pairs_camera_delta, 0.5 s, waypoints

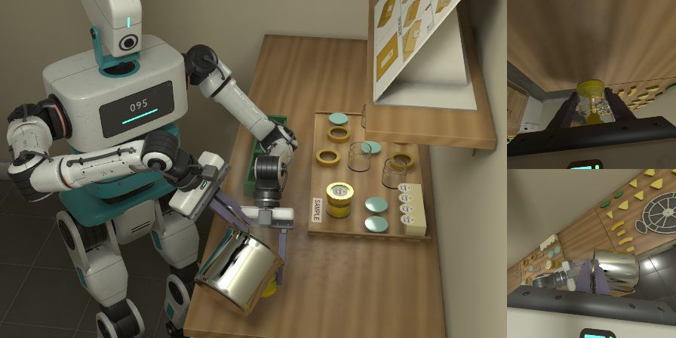R -21 111 1451, 58 56 59, -53 81 -24, 6. L 22 255 1641, -5 99 -12, 100 4 -7, 66. Base. Camera 1290, -1 -79 -61

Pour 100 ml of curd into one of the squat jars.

R: position x=+0 y=-6 z=+0 rotation rx=-1.2 ry=-0.4 rz=+0.6 grip=-6 | L: position x=+0 y=-1 z=+0 rotation rx=+0.1 ry=+0.1 rz=+0.0 grip=-8 | base forward=+0 left=+0 turn_left=+0.0
